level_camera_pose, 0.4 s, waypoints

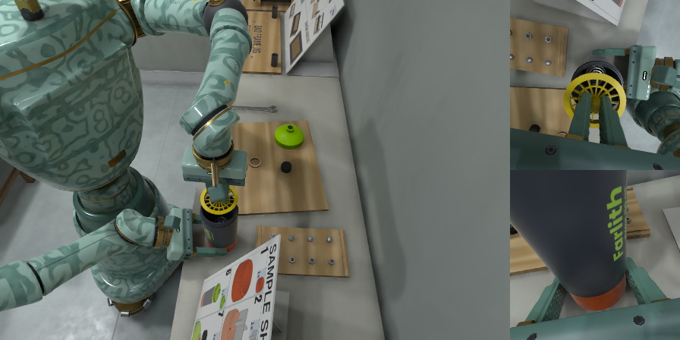R -67 761 391, 92 37 13, 14 1 -99, 69. L -60 589 393, 1 100 0, -99 1 10, 12. Base. Camera 781, 2 79 62, 100 -2 0
R483690348592537513514501401069 L485647348501600500401501510012 B500500500

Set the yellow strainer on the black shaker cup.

R483691348591538514514501401060 L484647347501600500400501510000
